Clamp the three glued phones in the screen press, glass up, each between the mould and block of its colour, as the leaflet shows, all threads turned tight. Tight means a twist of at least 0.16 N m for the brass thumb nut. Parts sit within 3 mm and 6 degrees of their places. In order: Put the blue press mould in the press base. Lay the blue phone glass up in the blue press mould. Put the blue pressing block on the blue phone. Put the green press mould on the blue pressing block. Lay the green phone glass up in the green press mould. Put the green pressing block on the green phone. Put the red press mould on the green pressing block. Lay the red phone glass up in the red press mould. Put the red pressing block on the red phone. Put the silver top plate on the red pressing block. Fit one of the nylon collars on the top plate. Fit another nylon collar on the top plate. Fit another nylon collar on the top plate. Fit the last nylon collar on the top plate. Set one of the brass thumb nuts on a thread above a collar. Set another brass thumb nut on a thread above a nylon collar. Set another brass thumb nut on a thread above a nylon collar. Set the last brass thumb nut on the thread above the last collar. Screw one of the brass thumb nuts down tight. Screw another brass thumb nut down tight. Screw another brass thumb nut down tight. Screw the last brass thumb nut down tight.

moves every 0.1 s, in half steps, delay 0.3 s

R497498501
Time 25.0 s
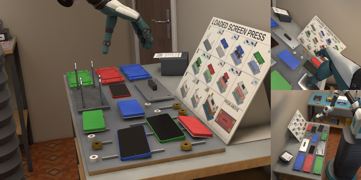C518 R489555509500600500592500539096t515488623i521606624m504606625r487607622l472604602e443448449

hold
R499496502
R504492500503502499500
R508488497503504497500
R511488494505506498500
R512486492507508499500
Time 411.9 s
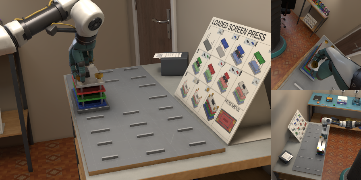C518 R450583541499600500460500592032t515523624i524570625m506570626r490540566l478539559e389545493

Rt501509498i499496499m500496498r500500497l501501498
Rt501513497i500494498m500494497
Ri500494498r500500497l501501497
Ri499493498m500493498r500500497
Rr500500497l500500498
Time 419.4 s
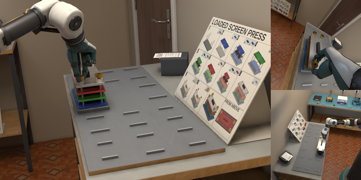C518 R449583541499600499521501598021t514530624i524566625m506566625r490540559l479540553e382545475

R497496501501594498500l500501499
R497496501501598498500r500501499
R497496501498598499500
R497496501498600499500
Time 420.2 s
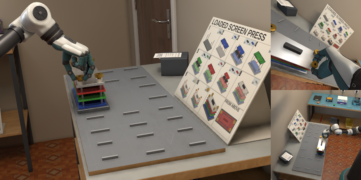C518 R449583541500600501600500499020t515530623i524565625m507565625r490542556l478541551e367566492

R498494499498522499500
hold
hold
Rt502508498i499495499m500496499
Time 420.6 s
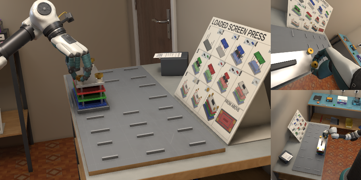C518 R449583541500600501586500448020t514529624i524564625m507564625r490542556l478541551e366568514

Rt500503500i500498500m500499500
Rt500499500i500501500m500501500
Rt500497500i500503500m500503500
Rt500497500i500504500m500504500
Rm500503500
Ri500502500m500502500r500498502l500499502
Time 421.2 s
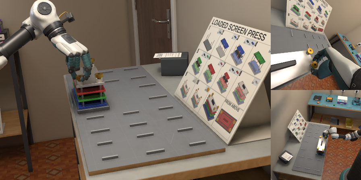C518 R449583541500600500586500448023t515527624i524566626m507565625r490542556l478541551e366568515

Rt500499500m500502500r500498506l501498505
Rt500498500i500501500l500499504
hold
R497498501500494500500r500500502l500500502
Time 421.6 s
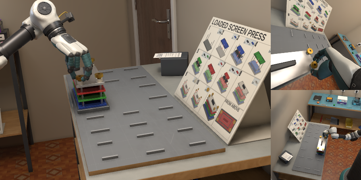C518 R449583541500600500586500448029t515525624i524569626m507569625r490541558l478541552e366568515

R497498501500462500500r500500502
R496496499500428500500r500500502
R496496499500410500500r500500502l500500502
R495496502500414500500r500500502
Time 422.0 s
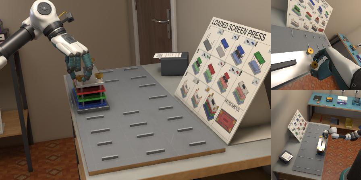C518 R449583542500600500588500452032t515524624i524570626m507570625r490540563l478540556e366568514

R496494505501444498500
R496494505503478499500l501500501
Rl501499501
hold
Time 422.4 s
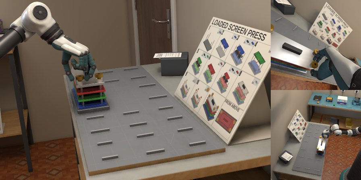C518 R449583541500600499600500509032t515523624i524570626m507570625r490540565l478540558e366567495

R499498502500500500500
hold
R498496499t500509501i500494500m500495500
hold
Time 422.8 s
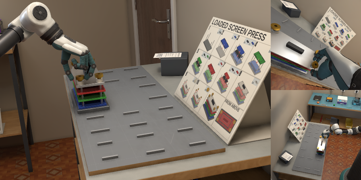C518 R449583542500600500599500513032t515523624i524570626m507570625r490540566l479539559e367565491

Rt500505500i500494500m500495500
Rt501505498i499496499m500497499
Rt502518494i498490497m499492497r500500498l500501498
Rt503529489i498485495m499486494r500500497l500500497
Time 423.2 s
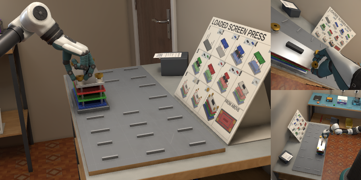C518 R449583542500600500599500513023t515529625i524566626m507567626r490540566l479539559e367565490

Rt504532486i498483494m499485493l501500497
Rt502524491i498487496m500488495r500500497l501501498
R500496500t502521492i498489496m500489496r500500497l501501498
Rl500500498
Rm499490496r500500497l500500498
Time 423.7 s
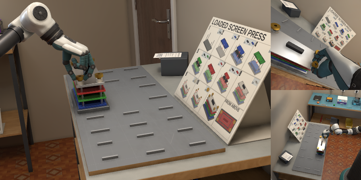C518 R449583542500600500599500513018t515532624i524564625m506566625r490540563l479539556e367565491

hold
R497496501500512500500t501521492i498490497r499501497l500501498
R497496501500534500500t502525490i498488496m500488495
R500496500500552500500t502523491i498489496m500489495l500501498
R500496500498556499500t502522492m500489496r500501499
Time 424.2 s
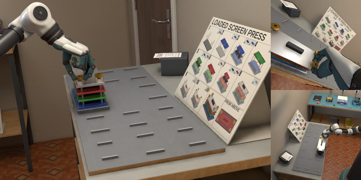C518 R449583542500600500599500513019t515531624i524564625m506565625r491540559l479540553e367565491

R497496501498544499500t503524491l500501499
R498496499498522499500t503522492i498490497m499490496r500501499
Rr500501499
Rt504524491m499489495r500502499
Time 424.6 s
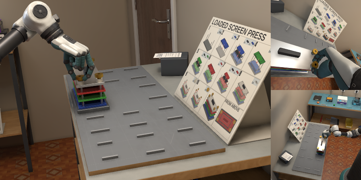C518 R449583542500600501598500482019t514531624i524563625m507565625r490541557l478541551e365568503

R498496499500500500500t504527490i497488496m499487495
R498496499500516500500t504532487i497485495m499485494
R499496497500546500500
R498496499500552500500
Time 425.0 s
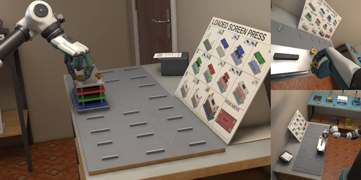C518 R449583542500600500596500472019t514531624i524563625m506565625r490543556l478542551e365569507

Rt504531487i498486495m500486494
R498496499500508500500t504527490i498488496m500487495
Rt504523492i498490497m500489496
hold
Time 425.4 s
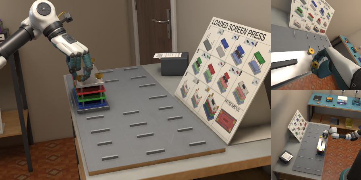C518 R449583542500600500586500450018t514531624i524563625m506565625r490543556l478542551e366568514

Rt502512497i499495499m499494498
R498496499t500501500i500499500m500499500
Rt500498500i500502500m500502500
Rt500497500i500504500m500504500
